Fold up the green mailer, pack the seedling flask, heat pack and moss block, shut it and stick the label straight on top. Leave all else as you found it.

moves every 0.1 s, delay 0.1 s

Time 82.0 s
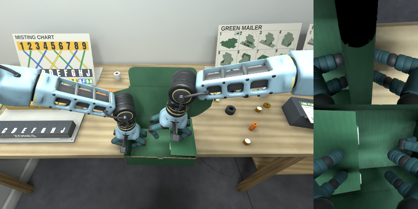C548 R509620318489599500401489503059t519462620i519538620m481538620r481462620e583538295 L474642320496600500400496504013t519514609i519485609m481485609r481515609e417543297 E500548

R511476499501500513500
R520465499501500519500
R532460499501500522500
R544464498501500522500
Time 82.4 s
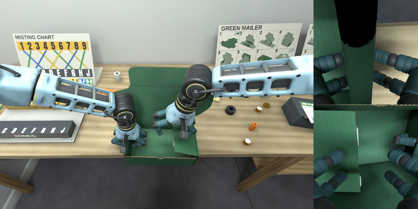C548 R516609317469595502405469503059t519463621i519538620m481538620r481462620e598539287 L474642320496600500400496504013t519514609i519485609m481485609r481515609e417543297 E500548

R555476498500500519500t500500499
R563488498500500515500 Lm500502500
R568498497500500512500
R570504497500500510500t500499500
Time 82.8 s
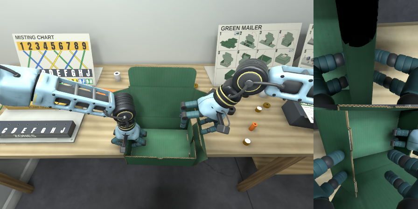C548 R533604317453588503412453503059t519463620i519538620m481538620r481462620e617546267 L473642320496600500400496504013t519514609i519485609m481485609r481515609e417543297 E500548

R570508497500500510500
R568512497500500510500 Lm500501499
R560515497499500508500
R549516497499500505500
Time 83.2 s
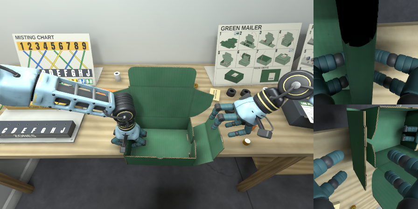C548 R558608316442581503419442503060t519462620i519538620m481538620r481462620e625553249 L473642321496600501400496504013t519514609i519485609m481485609r481515609e416543297 E500548

R530512498
R515506499
hold
Lm500501499
